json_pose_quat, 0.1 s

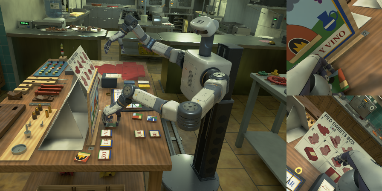R 534 -324 279, 0 0 -100, 100 0 0, 96, tips 15 -12 123, 21 106 124, 4 106 125, -13 107 122, -28 104 102. L 613 150 17, 0 0 -100, -97 22 0, 32, tips 15 -14 124, 15 -78 125, 7 -44 73, -10 -40 65, -21 -39 58. Base. Camera 718 1161 667, -24 -87 -43, -97 23 6
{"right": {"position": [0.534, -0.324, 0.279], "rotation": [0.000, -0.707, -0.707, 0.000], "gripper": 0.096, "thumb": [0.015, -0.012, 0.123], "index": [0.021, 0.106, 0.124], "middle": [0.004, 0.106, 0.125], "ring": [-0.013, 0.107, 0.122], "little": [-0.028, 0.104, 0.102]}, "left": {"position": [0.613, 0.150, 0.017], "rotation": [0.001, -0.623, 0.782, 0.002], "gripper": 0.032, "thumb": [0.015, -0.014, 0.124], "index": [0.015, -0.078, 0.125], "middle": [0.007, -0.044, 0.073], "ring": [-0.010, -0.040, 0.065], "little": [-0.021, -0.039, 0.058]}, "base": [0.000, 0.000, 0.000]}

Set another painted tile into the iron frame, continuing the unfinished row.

{"left": {"position": [0.613, 0.150, 0.023], "gripper": 0.016, "thumb": [0.017, -0.045, 0.117], "index": [0.018, -0.047, 0.117], "middle": [0.007, -0.044, 0.070], "ring": [-0.010, -0.040, 0.062], "little": [-0.021, -0.040, 0.056]}}
